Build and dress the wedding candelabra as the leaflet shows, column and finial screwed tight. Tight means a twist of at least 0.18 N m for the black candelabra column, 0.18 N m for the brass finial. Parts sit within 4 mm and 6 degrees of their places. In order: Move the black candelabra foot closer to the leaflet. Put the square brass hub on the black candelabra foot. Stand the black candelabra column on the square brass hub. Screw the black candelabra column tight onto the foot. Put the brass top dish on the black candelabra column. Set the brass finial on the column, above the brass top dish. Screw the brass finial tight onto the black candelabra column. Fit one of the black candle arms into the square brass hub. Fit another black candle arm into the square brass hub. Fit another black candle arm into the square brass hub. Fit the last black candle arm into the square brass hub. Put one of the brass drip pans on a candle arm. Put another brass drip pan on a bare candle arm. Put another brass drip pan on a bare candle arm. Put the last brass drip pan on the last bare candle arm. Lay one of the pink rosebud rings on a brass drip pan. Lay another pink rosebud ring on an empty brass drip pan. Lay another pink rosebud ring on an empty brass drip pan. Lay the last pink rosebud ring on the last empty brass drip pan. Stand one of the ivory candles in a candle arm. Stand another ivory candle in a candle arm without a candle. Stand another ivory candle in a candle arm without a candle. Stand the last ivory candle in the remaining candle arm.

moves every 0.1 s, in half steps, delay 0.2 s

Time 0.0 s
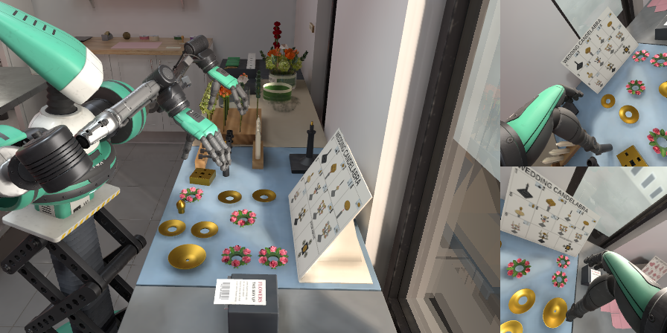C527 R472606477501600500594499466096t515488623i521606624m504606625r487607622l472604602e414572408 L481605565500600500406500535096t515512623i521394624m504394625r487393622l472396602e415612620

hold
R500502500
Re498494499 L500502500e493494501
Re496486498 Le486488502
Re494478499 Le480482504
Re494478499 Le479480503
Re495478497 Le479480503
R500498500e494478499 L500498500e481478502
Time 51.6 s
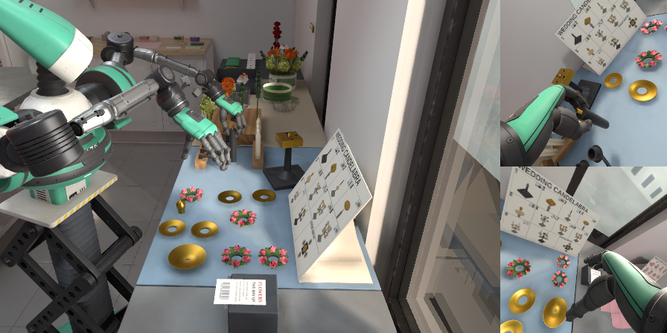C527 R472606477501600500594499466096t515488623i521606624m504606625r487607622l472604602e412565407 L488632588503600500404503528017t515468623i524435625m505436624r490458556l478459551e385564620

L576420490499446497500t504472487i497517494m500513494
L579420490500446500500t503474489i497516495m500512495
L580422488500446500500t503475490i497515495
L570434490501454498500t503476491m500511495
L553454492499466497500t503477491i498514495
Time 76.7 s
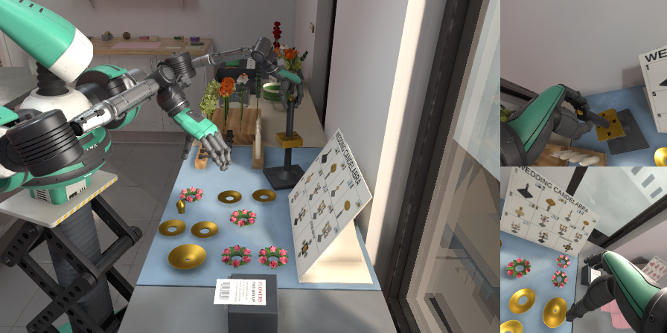C527 R472606477501600500594499466096t515488623i521606624m504606625r487607622l472604602e412565407 L536607583502600501405503468019t516470624i524436625m506437625r490459557l478459552e437581610

L501496503498612499500t499485495i499509497m500507497r499499499e516490486
L501496503498612499500
L499496502498610499500t499487496i499508498m500506497r500499500
L498496499496592498500
L498496499496568498500
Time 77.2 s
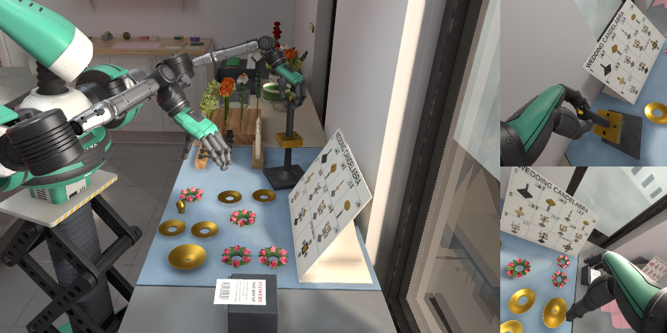C527 R472606477501600500594499466096t515488623i521606624m504606625r487607622l472604602e412564407 L536607583502600499427502568018t516469624i525435625m506436625r490458556l478458551e441580606

L498496499498538499500t499486496i498509498m500508497
hold
hold
Lt499487496m500507497
Lt500489497i499507498m500506498
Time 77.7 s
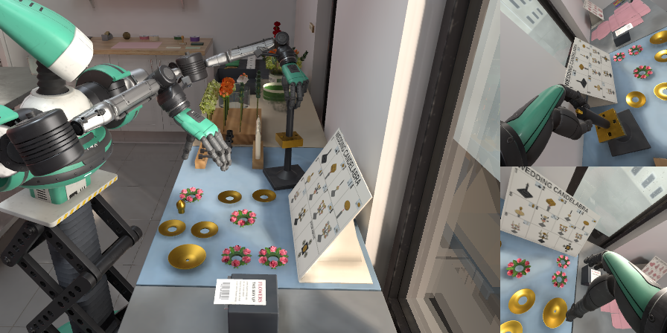C527 R472606477501600500594499466096t515488623i521606624m504606625r487607622l472604602e412564407 L536607583502600497461504592018t515469624i524435626m506436625r490457556l478458551e449578597

Lt500496499i500503499m500503499
L497496501500498500500t500501500i500499500m500499500
L496496500500482500500t500501500m500499500
L496498500500462500500t500501500i500498500m500498500e457504546
L493498501500432500500t500502500i500498500m500498500
L493498501502406501500t500505500i500495500m500496500
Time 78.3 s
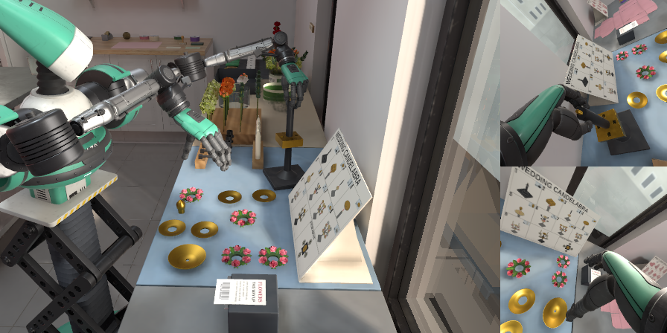C527 R472606477501600500594499466096t515488623i521606624m504606625r487607622l472604602e412564407 L536606583502600497453504588022t515471624i524434626m506434626r490457556l478458551e448579599

L494498499500392500500t500507500i499494500m500493499r500502504l500500503
L497498496498388499500r500501504l501502505
L498500495498388499500r500502507l501503505
L501498494500388500500i500500499m500501500l501502504
L502500496500388500500r500501505l500500503
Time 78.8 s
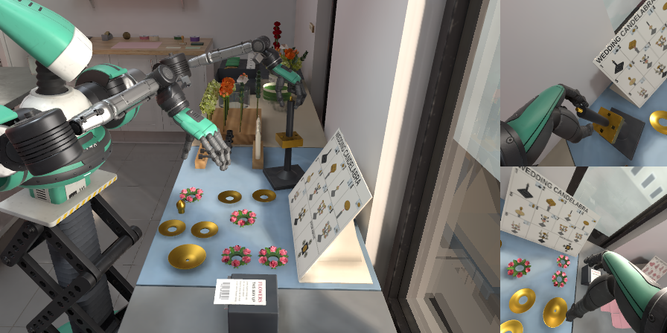C527 R472606477501600500594499466096t515488623i521606624m504606625r487607622l472604602e412564407 L535606583503600499401503513036t514478624i523427626m506426625r490459561l479460555e433582613

L502500496500388500500i500501500r500500502l500500502e545472462
Re501506498 L502500496500386500500r500500502l500500502
L504498497502386501500e567462431
L504502495501388503500
L504498495501390503500
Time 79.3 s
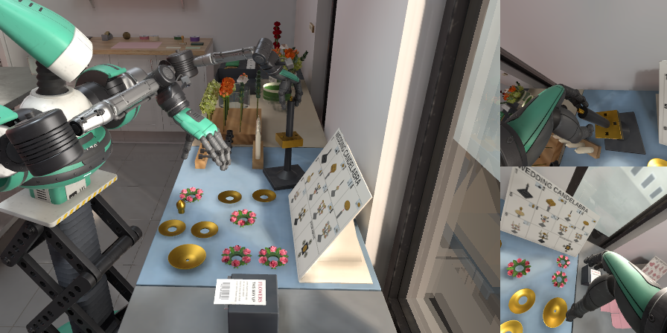C527 R472606477501600500594499466096t515488623i521606624m504606625r487607622l472604602e412564407 L535606582504600501428504431035t514478624i523428626m506428625r490460565l478461559e440578607

L502502496500406504500
L499502497500430504500
L498500499501462503500
L498500499500486500500
hold
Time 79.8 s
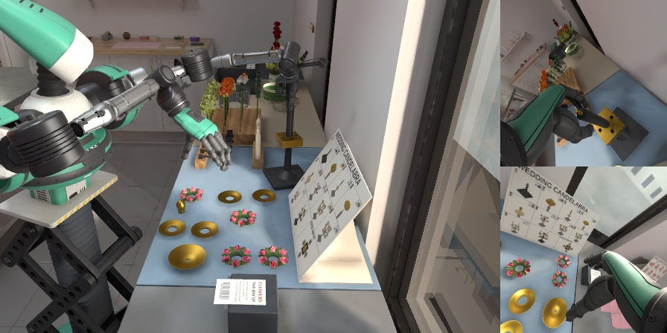C527 R472606477501600500594499466096t515488623i521606624m504606625r487607622l472604602e412565407 L536606582501600503499503400035t514478624i523428626m506428625r490460566l478461559e456573586

hold
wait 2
Lt501496500i500505500m500504500
L499498502500502500500i500506500
L499498502500504500500t500496500i500506500m500505500
L499498502500504500500t500496500i500506500m500505500e496494505
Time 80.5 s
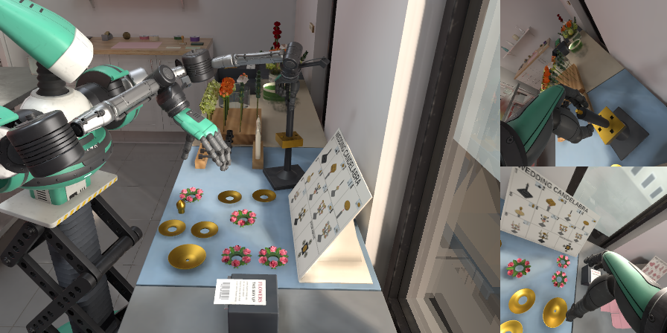C527 R472606477501600500594499466096t515488623i521606624m504606625r487607622l472604602e412565407 L536606582501600503502503400031t515476624i523430626m506430625r490460566l478461559e457573584

L500500500500504500500t500496500m500505500e496490503
L501498498500504500500t500496500i500501500m500504500e496496503
L501498498500504500500t500497499i500504499m500501499
L498500499500508500500t501487496i499509497m500505497r500500498l501500498
L500498500500522500500t502482494i499512496m500508496r500500497
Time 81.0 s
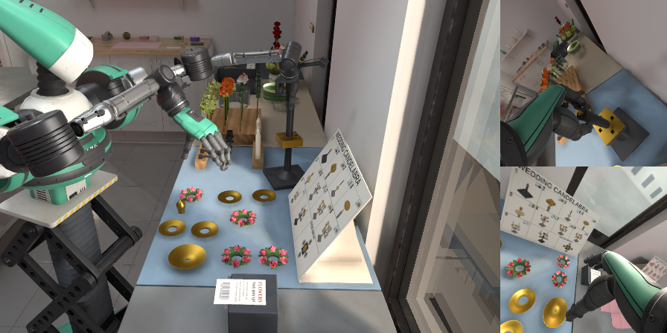C527 R472606477501600500594499466096t515488623i521606624m504606625r487607622l472604602e412565407 L536606582501600503498503400021t515472624i524435626m506436625r490460566l478461559e456572585

L499498502500542500500t501484495m500507497l501500497
L498498504500572500500i498511497m500507498r500500497
L500496504500596500500t502483495i498511497m500507498r500500497l500500498
L499496506501606498500l500500498e433522583
L499498506499608497500t503481494i498511496m500507497r500500497l500499498
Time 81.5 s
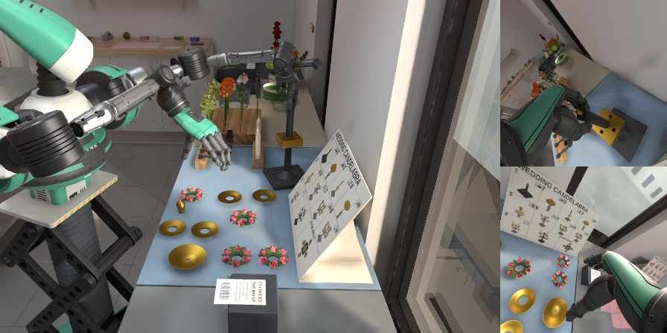C527 R472606477501600500594499466096t515488623i521606624m504606625r487607622l472604602e412565407 L536607582501600503468503405018t515470624i524437625m506437624r490460563l479461556e451574593

L500498504498610499500l500499498
L500498504500610500500t501482495i498510497m499506498r500499497l500499498
L500496504500610500500t501484495m499505498l500499498
L500496504498610499500t500485495i499510497r500499498l500499498
L500498504498610499500t500486496m500504498r500499498
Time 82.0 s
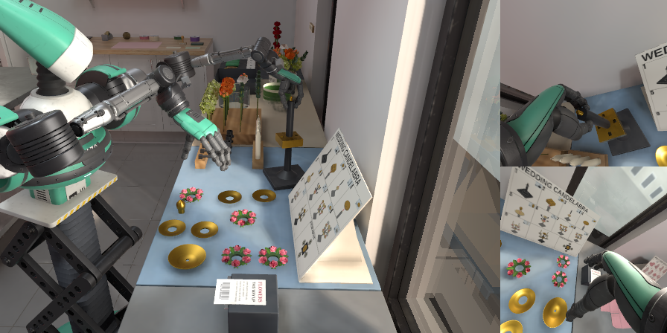C527 R472606477501600500594499466096t515488623i521606624m504606625r487607622l472604602e412565407 L536607583503600501402503482018t516470624i524436626m506438624r490460558l479459553e435582611

L498498504498610499500t499488496i499510497l500499499
L498496504498610499500t499489497r499499499e543480463
L499498502496608498500r499498499
L497496501496588498500t500489497
L497498501498562499500
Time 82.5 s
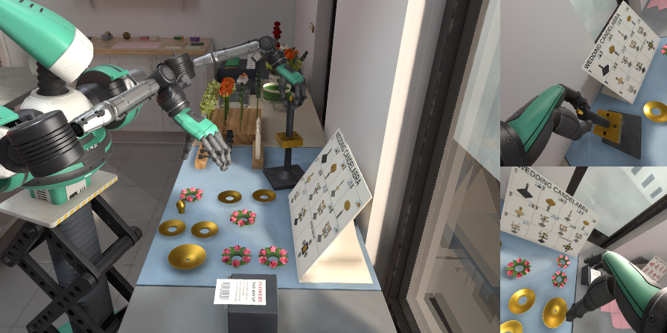C527 R472606477501600500594499466096t515488623i521606624m504606625r487607622l472604602e412565407 L536607583502600499423502564018t516469624i525436626m506437625r490458556l478458551e438581609

L496498503499532502500
L495496502499512502500t500491497i498510497
Lt500492498i498509498m500504499
Lt501491497i498510497
Lt501492498i499508498
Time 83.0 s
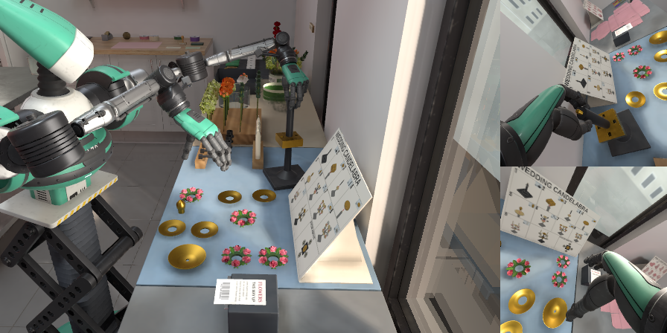C527 R472606477501600500594499466096t515488623i521606624m504606625r487607622l472604602e412565407 L536607583502600497461504592018t515470624i524436626m506436625r490457556l478458551e449578597

L496498503500498500500t500497499i500503499m500502499
L496498503502492501500t500501500i500499500m500500499
L495496502502476501500t500502500m500499500
L495496502500456500500t500502500i500498500m500498500
L492498503500426500500t500503500i500498500m500498500
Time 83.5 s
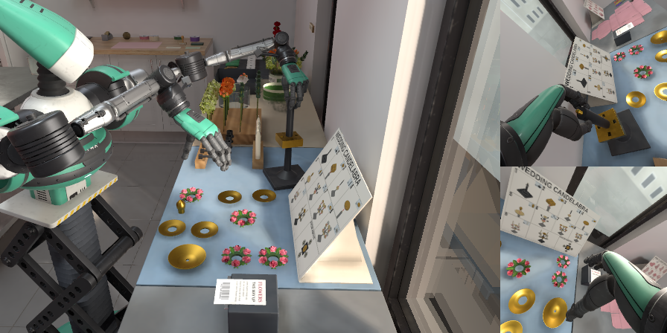C527 R472606477501600500594499466096t515488623i521606624m504606625r487607622l472604602e412565407 L536607583502600497458503591021t514470624i525434626m506435625r490457556l478458551e449578598

L492500503499402502500t500506500i500493499m500495499r500501501l500501501
L494500499500390500500t501506500i499493499m500494499r500501502l500500503
L496500498498386499500r500502506l500501504
L498498495499388497500i499498499r500501504l501502506
L499498493500388500500t500501501i500501500m500500501r501503504e507486490
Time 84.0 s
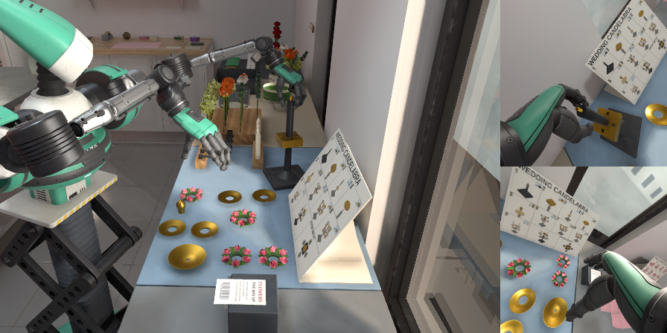C527 R472606477501600500594499466096t515488623i521606624m504606625r487607622l472604602e412565407 L535607584503600499408503538035t515477624i524426625m506428625r490458557l478458553e435582611

L502498492500388500500i500502500m500501501r500501505l501501502
L503498495500388500500l500500502
L503502495502388501500
L504500495502388501500i500501500e568462429
L506502496501388503500r500500501
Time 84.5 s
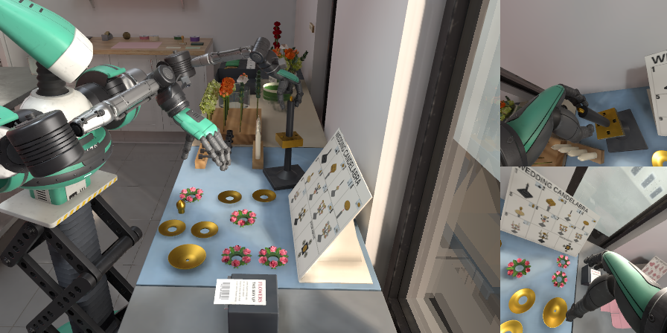C527 R472606477501600500594499466096t515488623i521606624m504606625r487607622l472604602e412565407 L535606583503600501418503443036t515478625i524427625m506427626r490460565l478460558e438579609

L505500498501392503500l501501501
L502502496501414503500
L500500496501438503500
L498500499500468500500
L497500501500488500500
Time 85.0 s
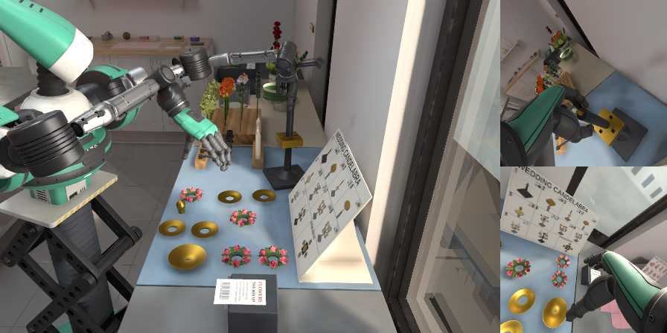C527 R472606477501600500594499466096t515488623i521606624m504606625r487607622l472604602e412565407 L536606582501600503496504400036t515478625i524428625m506427626r490460566l479461560e456573586

L499500502
hold
hold
L500500500500502500500t500496500i500502500m501503500
L500498500500504500500t500494500i500508500m501505500
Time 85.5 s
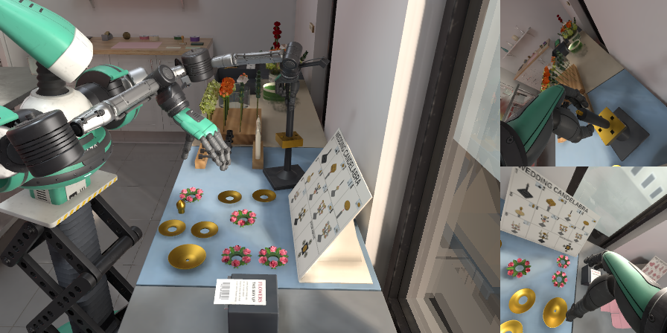C527 R472606477501600500594499466096t515488623i521606624m504606625r487607622l472604602e412565407 L536606582501600504501504400036t515478625i524428625m506427626r490460566l479461560e457573584

L499498502500504500500i500507500m500505500
L497498501500504500500t500495500m500506500
L498500499500504500500t500495500i500504500m500506500
L500500500500504500500t500493498i499503499m500503498
L500498500500504500500t502481493i499509497m499507496r500499498l500500498
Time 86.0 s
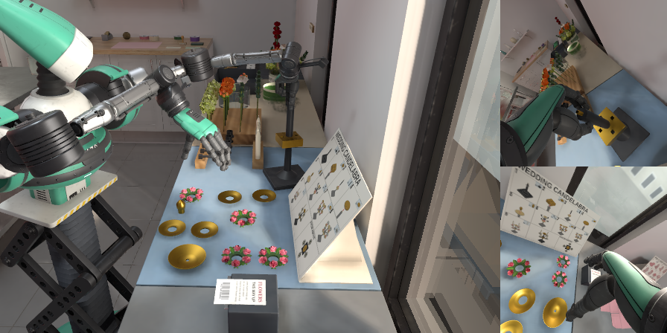C527 R472606477501600500594499466096t515488623i521606624m504606625r487607622l472604602e412565407 L536606582501600504498504400022t515472625i524435625m506435626r490460566l479461560e456573585

L500498500500508500500t503472488i498514495m499511494r500500497l501500497
L499498502500522500500t502475491i498512496m499509496e488492521
L500496504500542500500t502475491i498513496m500510497r500500497l501499497
L499496506500570500500r500500497
L499498506501594498500t503476491m500508497l500500498
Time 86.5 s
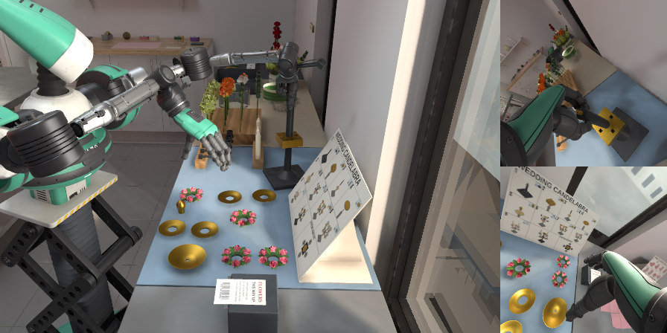C527 R472606476501600500594499466096t515488623i521606624m504606625r487607622l472604602e412565407 L536607582501600504481504402018t515469624i524436625m505437624r490460563l479461557e453572590

L501498507499608497500t503478492i498511497m500507497r500500497l500500498
L500496509498610499500t502480493i498509497m500505497l500500498
L501496507500610500500t501482494i499508497m500504498r500499497l500499498
L501498507501610498500t500484495m500503499l500499498
L501496507499610497500i499507498m500502499r500499498
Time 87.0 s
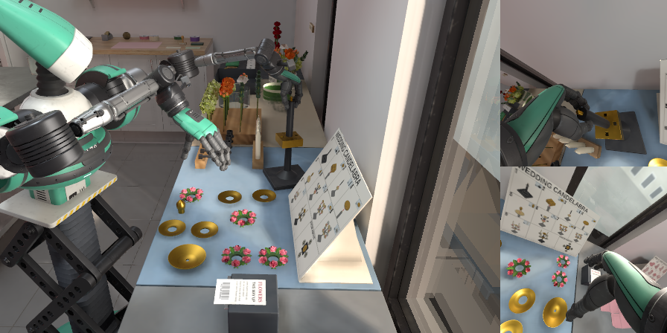C527 R472606477501600500594499466096t515488623i521606624m504606625r487607622l472604602e412565407 L536607583502600502411503454018t516470624i524436625m506438624r490460559l479460553e439580608

L502496505499610497500i498508498m500503499r500499498l500499498
L500496504499612497500t500483494i498509497m500504498e496496498
L500496504498612499500t499482494i498511497m500505498r500499499l500499499
L500496504498610499500t499480493i498513496m500508497r499498499
L499496502496606498500t499479493i498515496m500509497
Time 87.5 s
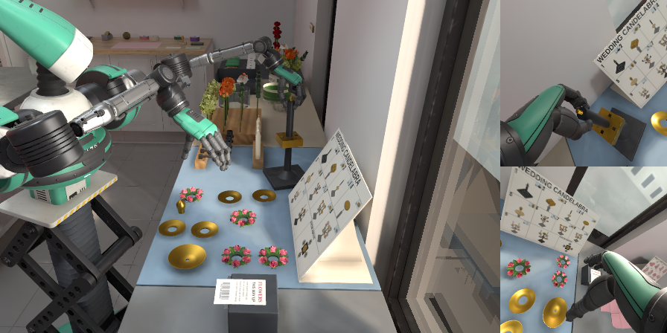C527 R472606477501600500594499466096t515488623i521606624m504606625r487607622l472604602e412565407 L536607583503600500408503540018t516469624i524435625m506436624r490459556l478459551e434582612

L497496501497588496500
L498496499499564497500
L496496500500534500500t501481494i497514496m500509497
Lt501484494i498511496m500508497
Lt502486496i498510497m500506498
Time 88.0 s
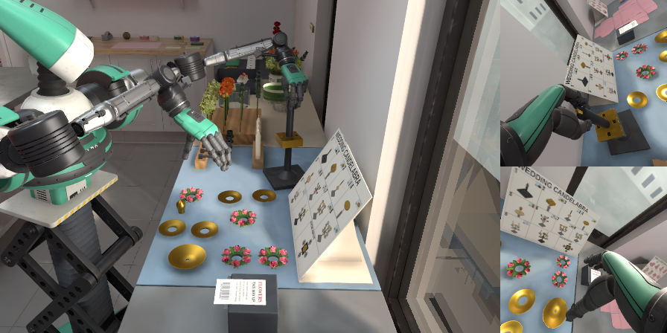C527 R472606477501600500594499466096t515488623i521606624m504606625r487607622l472604602e412565407 L536607583502600497461504592018t514468624i524436626m506436625r490457556l478458551e449578598

Lt502488496i498509497m500505498
Lt501491498i499506498m500504499
L497496501500498500500t500497499i500502499m500501499
L497498501500494500500t500501500i501500500m501500500
L495498502500478500500t500501500i500499500m500499500
L495496502500456500500t500502500i500498500m500498500
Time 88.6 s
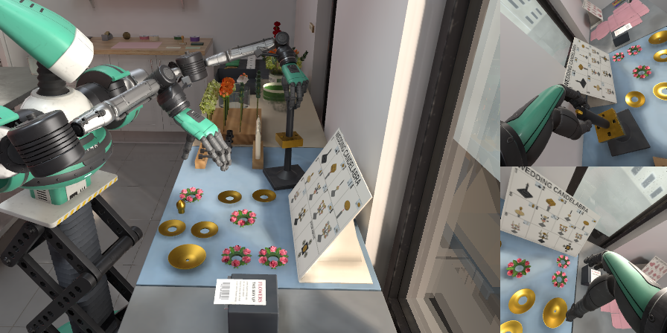C527 R472606477501600500594499466096t515488623i521606624m504606625r487607622l472604602e412565407 L536607583502600497461504592020t514470624i524435625m506435625r489457556l478458551e449578597

L493498501502426501500t500502500i499498500m500498500
L493498501500402500500t500506500i499495500m500495500r500501501l500501501
L494498499500390500500t501507500i499494499m500494499r500501502
L496498498498388499500i499494499m500495499r500502506l501502505
L498500495499388497500r500501504l501501504
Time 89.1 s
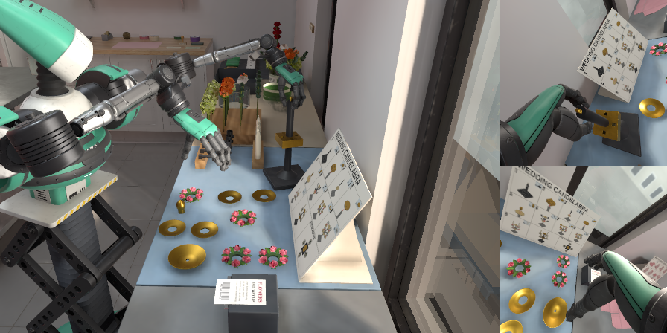C527 R472606477501600500594499466096t515488623i521606624m504606625r487607622l472604602e412565407 L535607583503600499417503556030t513474624i524429626m506429626r490458556l478459551e437581609

Re498500499 L501500494501388498500i500500501m500501500l501501506e507488495
L503498495500388500500t501501500i500502500r501502503
L503496495500390500500i500503500r501502503l501501504
L503502495500390500500r500501503l500500502e560464445
L504502497502388501500r500500502l500500501
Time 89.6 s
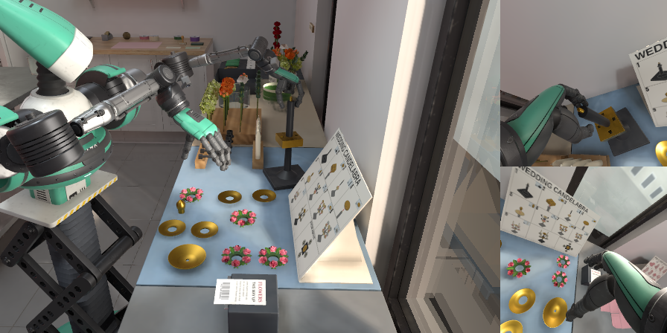C527 R472606477501600500594499466096t515488623i521606624m504606625r487607622l472604602e412565407 L535606583504600501408504461036t515478624i523427625m506427625r490460562l478461558e435581611

L505500498501388503500
L504502495501394503500r500499501
L502502496501414503500r500499501
L501500498499438502500e539488434
L500500500499466502500r500500501
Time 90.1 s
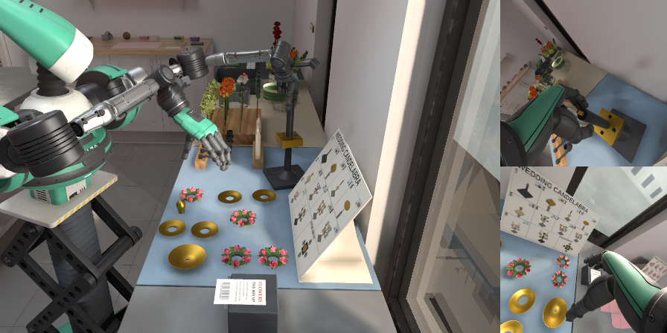C527 R472606477501600500594499466096t515488623i521606624m504606625r487607622l472604602e412565407 L536607582501600504485504401036t515479624i523428625m506427625r490460565l478461559e454573589

L498498499
hold
hold
L500500500500502500500t500498500i500501500m500502500
L500500500500504500500t500493500i500507500m500507500
L500500500500504500500t500498500i501500500m500501500
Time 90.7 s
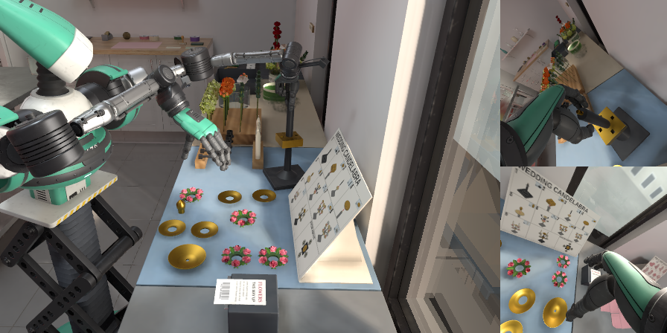C527 R472606477501600500594499466096t515488623i521606624m504606625r487607622l472604602e412565407 L536606582500600503500503400036t515479624i523428625m506427625r490460566l478461559e456572584

L499498502500504500500t501487497i500506499m500505498r500499498l501500499
L499498502500504500500t500498500i500502500m500503500r499500500l501500500
L500498500500504500500t500498501
L500500500500504500500t499505501i500502501r500500501l500500501
L499500502500506500500i500503501m500503501
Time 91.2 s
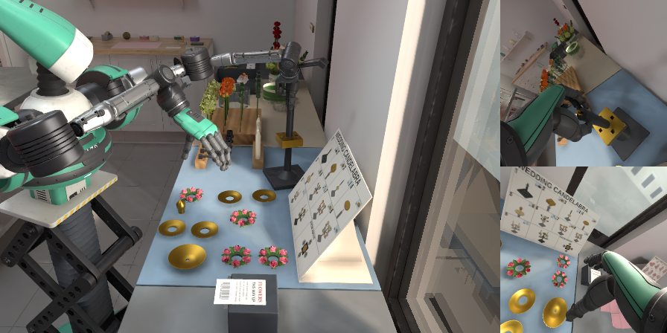C527 R472606477501600500594499466096t515488623i521606624m504606625r487607622l472604602e412565407 L536607582500600503496503400023t516471623i524433625m506433624r490460565l479461559e456572585

L499500502501522498500t500491498i500504499m500504499
L499498502501542498500t502476493i499509497m500509496r500500497l500500497
L498498504500570500500t504465486i498514494m500514493l501500497
L499498506500594500500t503469487i498514495r500500497
L499496506500606500500t503470488r500500497l501499497e431522582
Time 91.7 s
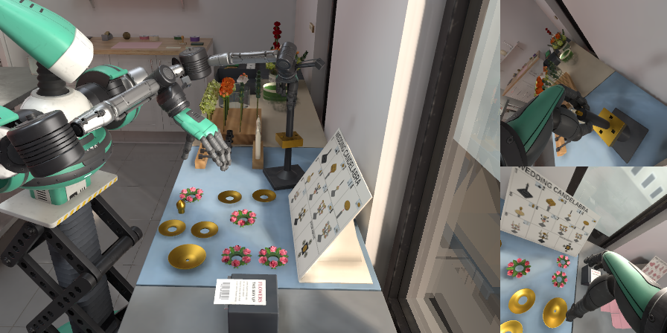C527 R472606477501600500594499466096t515488623i521606624m504606625r487607622l472604602e412565407 L536607582501600504480504402019t515471624i524436625m506437624r490460565l479461559e453573590

L501496507499610497500t503472489m499512495r500500497
L501496507498610499500t502474490i498512496m499511495
L501496507500610500500t501477492i498510497m499509497r500500497l500500498
L502496505501608498500t500480493i498508497m500507497l500500498
L500496504499608497500t499482494r500499497l500500498
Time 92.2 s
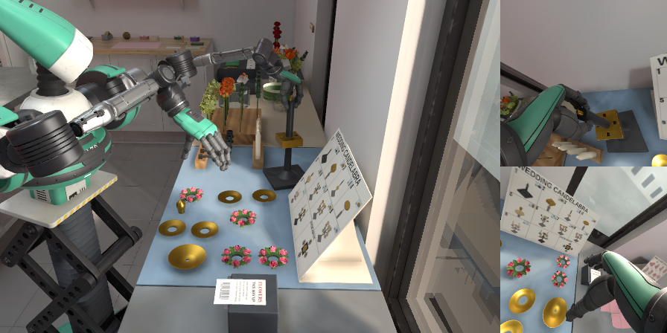C527 R472606477501600500594499466096t515488623i521606624m504606625r487607622l472604602e412565407 L536607583502600501407503465018t517470624i524437625m506438624r490460560l479460555e436581610

L499496506498610499500t499484495i499508498m500506498l500499498
L500496504498610499500t499485496
L501496503496610498500t499484495i499510497m499508497r499499499e543478463
L499496502496606498500l500499499
L497496501497588496500t499485495r499499499
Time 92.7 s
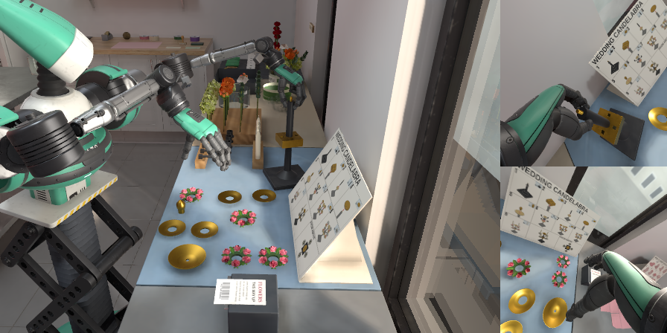C527 R472606477501600500594499466096t515488623i521606624m504606625r487607622l472604602e412565407 L536607583502600499418502557018t517469624i524435625m506436625r490459557l479459552e438580609

L496498500498562499500t498487496m500508497r500499499
L496496500500532500500r500498499
L496496500500512500500i498509498
Lt500486496
hold
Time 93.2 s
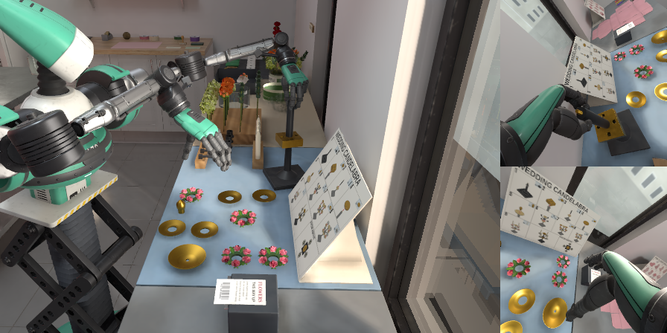C527 R472606477501600500594499466096t515488623i521606624m504606625r487607622l472604602e412565407 L536607583502600497460503592018t515469624i524435625m506436625r490458556l478458551e449577598

Lt501490497i499506498m500506497
L497496501499498502500t500497499i500502499m500502499
L497496501499494502500t500501500i500499500m500499500
L496496503500476500500t500501500i500499500m500499500
L495496502502456501500t500502500i500498500m500498500
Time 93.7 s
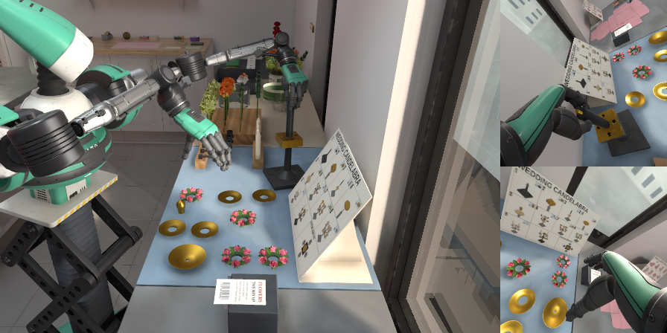C527 R472606477501600500594499466096t515488623i521606624m504606625r487607622l472604602e412565407 L536607583501600496460504592020t514470624i524434625m506435625r490457556l478458551e449577598

L493498501502428501500t500502500i500498500m500498500
L493498501500404500500t500506500i500495500m500496500r500501501l500501501
L494500499498390499500t501507500i500493500m500495499r500500503
L496500498499388497500m501496499r500501504l501502505
L498498495501390498500r500502507l500501503
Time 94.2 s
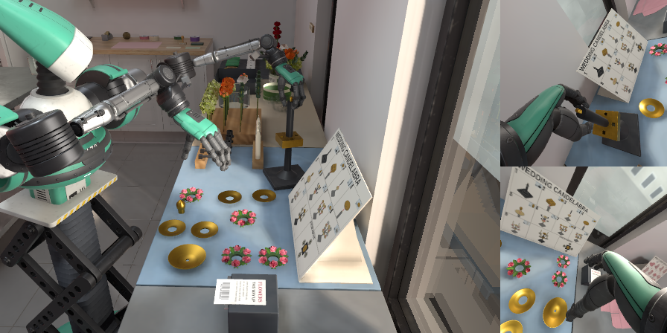C527 R472606477501600500594499466096t515488623i521606624m504606625r487607622l472604602e412565407 L535607583502600498417503556030t514474624i524429626m506429626r490457556l478459551e437581609

L501498494500390500500i500501500m501500500r500502506l501501506
Re500502500 L503498495500390500500m500501500r500500503e529476477
L503500495500388500500i500502500r500500502l501501504
L502498496500388500500r500500502
L504502497501390503500
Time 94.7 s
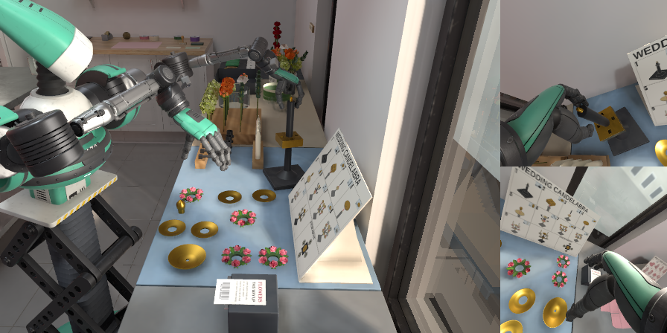C527 R472606477501600500594499466096t515488623i521606624m504606625r487607622l472604602e412565407 L535607583504600501412504454036t515478624i524427626m506427625r490459564l479461558e437579609

L504500495501390503500r500501501e573464415
L504502495501394503500
L504500497501414503500
L501500498501438503500
L498500499500466500500
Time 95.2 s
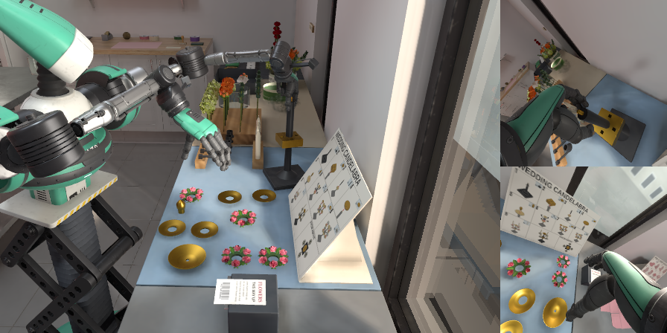C527 R472606477501600500594499466096t515488623i521606624m504606625r487607622l472604602e412565407 L536607582502600503477503403036t515478624i524427626m506427625r490460566l479461559e451573594

L498500499500488500500
hold
hold
L500500500500502500500t500498500i500503500m500502500
L500500500500504500500t500493500i500506500m500508500
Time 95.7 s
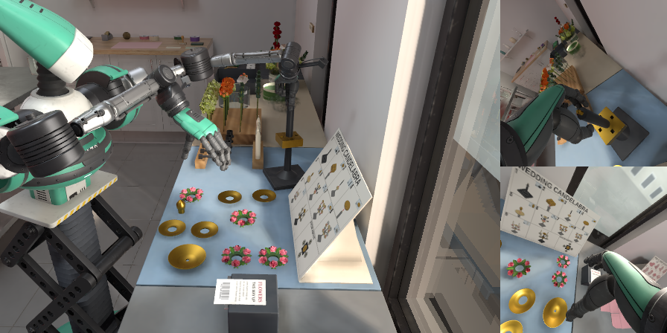C527 R472606477501600500594499466096t515488623i521606624m504606625r487607622l472604602e412565407 L536607582501600503498503400036t515478624i524427626m506427625r490460566l479461559e456572585

L500498500500504500500t500491500m500510500
L500498500500504500500t500497500i500506500m500505500
L499498502500504500500t500497500i500505500m500504500
L499500502500504500500t500497499i499503499m500502499
L500500500500504500500t501488497i499506498m500506498r500499498l500499498
